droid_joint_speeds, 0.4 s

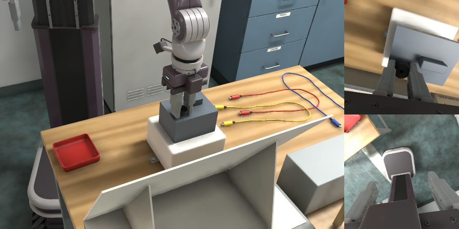R joints -19 12 24 117 0 27 19, 349 -85 291, -1 0 -100, 0 -100 0, 94. L joints 21 60 15 60 0 46 7, 546 373 178, 0 0 -100, -46 89 0, 25. Torso joints 905. Camera 1278 253 777, -76 10 -64, 8 99 7

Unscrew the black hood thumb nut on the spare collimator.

[0.00, -0.05, 0.10, -0.06, 0.00, 0.01, 0.00, 0.00, 0.00, 0.11, -0.20, 0.11, 0.00, 0.00, 2.18, 1.00, 0.003]
